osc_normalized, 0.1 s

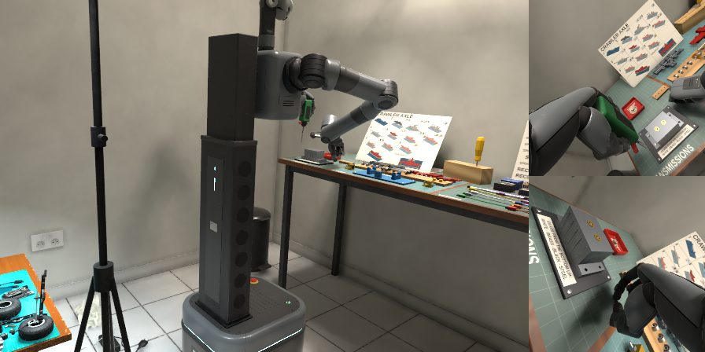R 529 -9 823, 16 -14 -98, 88 47 7, 0, tips 17 35 107, 25 53 109, 6 44 68, -13 42 60. L 498 185 1040, 1 1 -100, -98 17 0, 36, tips 17 -18 123, 26 -70 124, 6 -70 125, -16 -87 121. Base. Camera -980 -1182 1135, 65 73 -21, 75 -66 5

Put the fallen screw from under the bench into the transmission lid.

[0.000, 0.000, 0.000, 0.000, 0.000, 0.000, 1.00, 0.000, 0.000, 0.000, 0.000, 0.000, 0.000, 0.000, 0.000, 0.000, 0.000, 0.000, 0.000, 0.000, 0.000, 0.000, 0.000, 0.000, 0.000, 0.58, 0.000, 0.000, 0.000, 0.000, 0.000, 0.000, 0.000, 0.000, 0.000, 0.000, 0.000, 0.000, 0.000, 0.000, 0.000]
